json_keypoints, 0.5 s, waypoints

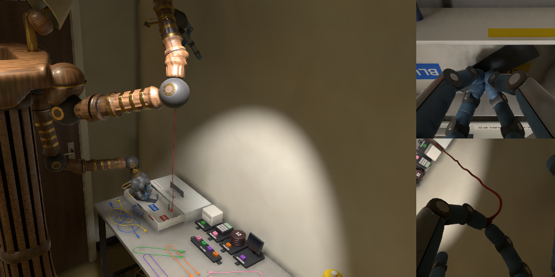R 596 -261 1040, 58 25 -78, 81 -7 58, 4, tips 0 -11 163, 116 0 177, 0 12 163, -116 0 177. L 626 151 34, 34 0 -94, -67 71 -24, 1, tips 0 9 180, 12 0 179, 1 -11 180, -11 -1 180. Base. Camera -294 -1619 1277, 57 72 -38, 80 -60 6
{"right": {"points": [527.1, -291.1, 1133.5, 586.5, -260.0, 1033.3, 606.0, -261.6, 1047.3], "thumb": [0.0, -11.4, 163.4], "index": [115.6, 0.0, 176.9], "middle": [0.0, 12.3, 163.5], "ring": [-115.6, 0.1, 176.9]}, "left": {"points": [585.9, 150.6, 146.6, 619.4, 158.3, 31.1, 633.5, 143.3, 36.1], "thumb": [0.0, 9.4, 179.5], "index": [12.3, -0.4, 179.3], "middle": [1.1, -11.4, 180.3], "ring": [-10.9, -1.4, 180.4]}, "base": [0.0, 0.0, 0.000]}

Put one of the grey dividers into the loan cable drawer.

{"right": {"points": [527.1, -290.4, 1133.8, 587.8, -259.6, 1034.5, 604.1, -260.9, 1046.1], "thumb": [0.0, -3.4, 157.3], "index": [115.3, 0.0, 177.0], "middle": [0.0, -1.6, 152.5], "ring": [-115.5, 0.1, 176.9]}, "left": {"points": [585.9, 100.7, 146.5, 619.9, 107.9, 31.2, 633.2, 93.7, 36.0], "thumb": [0.0, -16.8, 162.1], "index": [-23.6, 0.2, 153.5], "middle": [1.3, 26.5, 152.5], "ring": [27.0, -1.6, 152.5]}, "base": [-0.2, 0.0, 0.000]}
